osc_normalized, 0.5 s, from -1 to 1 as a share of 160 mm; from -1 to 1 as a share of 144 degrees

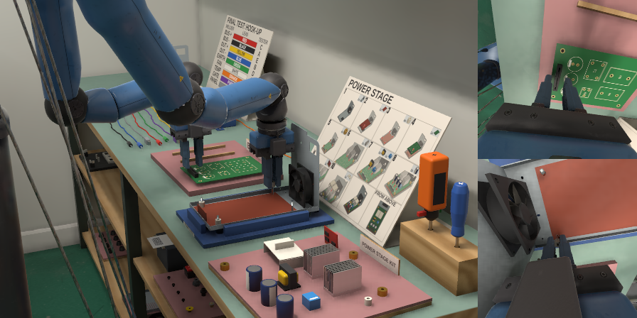R 520 68 64, 0 0 -100, -100 0 0, 12. L 395 293 60, 0 0 -100, 100 3 0, 24. Base. Camera -138 -1462 704, 33 88 -33, 93 -36 -3

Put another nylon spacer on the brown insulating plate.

[0.000, 0.000, -0.078, 0.000, 0.000, 0.000, 0.87, 0.000, 0.000, 0.000, 0.000, 0.000, 0.000, 0.48, 0.000, 0.000, 0.000]
